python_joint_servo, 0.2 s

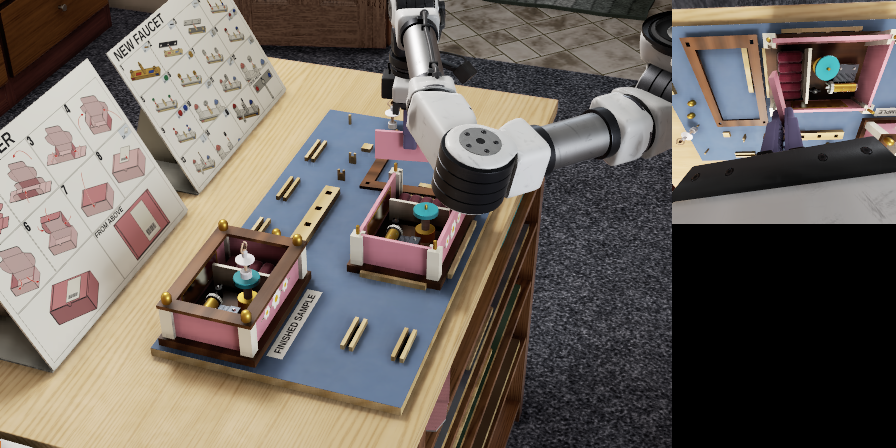R joints -69 92 79 124 -98 -99 102, 633 49 157, 0 0 -100, -38 92 0, 4. Torso joints 663. Base. Camera -72 1401 1060, 44 -69 -57, -86 -52 -2
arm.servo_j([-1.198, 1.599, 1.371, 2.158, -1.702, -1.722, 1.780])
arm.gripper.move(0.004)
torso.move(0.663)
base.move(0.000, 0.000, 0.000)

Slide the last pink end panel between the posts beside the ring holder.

arm.servo_j([-1.191, 1.583, 1.386, 2.239, -1.699, -1.710, 1.868])
arm.gripper.move(0.000)
torso.move(0.662)
